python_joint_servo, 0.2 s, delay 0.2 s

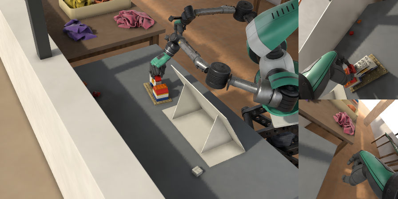R joints 148 75 -121 103 -116 96 -91, 545 -473 136, -1 0 -100, 38 -92 0, 24, tips 15 20 125, 16 74 125, 6 43 74, -10 40 66, -21 39 60. L joints 117 -11 -93 52 62 -94 80, 649 -93 107, -5 11 -99, -93 -37 0, 14, tips 16 -27 124, 17 -68 125, 7 -45 62, -10 -43 56, -22 -42 51. Torso joints 110. Base. Camera 596 1436 1189, 5 -78 -63, -100 -7 0
right.servo_j([2.576, 1.314, -2.112, 1.800, -2.029, 1.678, -1.585])
right.gripper.move(0.024)
right.move_thumb(0.015, 0.020, 0.125)
right.move_index(0.016, 0.074, 0.125)
right.move_middle(0.006, 0.043, 0.074)
right.move_ring(-0.010, 0.040, 0.066)
right.move_little(-0.021, 0.039, 0.060)
left.servo_j([2.040, -0.191, -1.617, 0.900, 1.074, -1.633, 1.401])
left.gripper.move(0.014)
left.move_thumb(0.016, -0.027, 0.124)
left.move_index(0.017, -0.068, 0.125)
left.move_middle(0.007, -0.045, 0.062)
left.move_ring(-0.010, -0.043, 0.056)
left.move_little(-0.022, -0.042, 0.051)
torso.move(0.110)
base.move(0.000, 0.000, 0.000)

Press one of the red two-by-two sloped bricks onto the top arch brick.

right.move_index(0.016, 0.073, 0.125)
right.move_ring(-0.010, 0.040, 0.065)
right.move_little(-0.021, 0.039, 0.059)
left.servo_j([2.034, -0.190, -1.619, 0.901, 1.071, -1.629, 1.402])
left.gripper.move(0.000)
left.move_thumb(0.018, -0.049, 0.117)
left.move_index(0.019, -0.045, 0.118)
left.move_ring(-0.011, -0.042, 0.056)
left.move_little(-0.022, -0.041, 0.051)
